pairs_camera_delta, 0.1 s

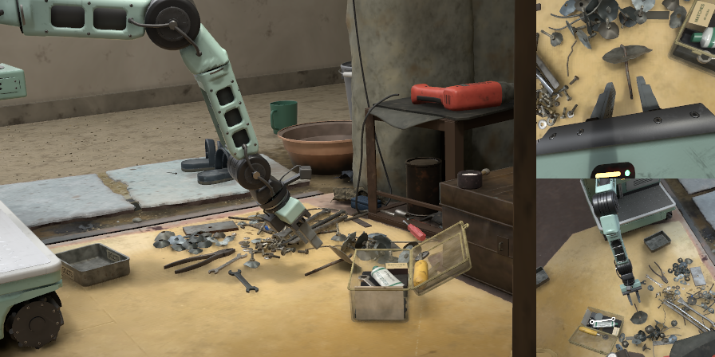R 91 131 1840, 58 68 45, 46 18 -87, 36. Camera 657, -6 -97 -24

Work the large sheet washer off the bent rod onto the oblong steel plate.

position x=+2 y=+6 z=+2
